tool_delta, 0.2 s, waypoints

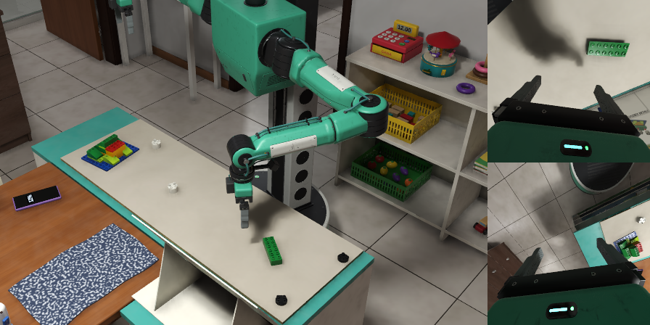R -458 899 2111, 1 100 0, 51 0 -86, 110. L -14 1115 1289, 0 100 1, 9 1 -100, 109. Base. Camera 1224, -1 59 81, 100 1 0

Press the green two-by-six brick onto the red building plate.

R500499500500499500500 L546545510499500499500 B500499500
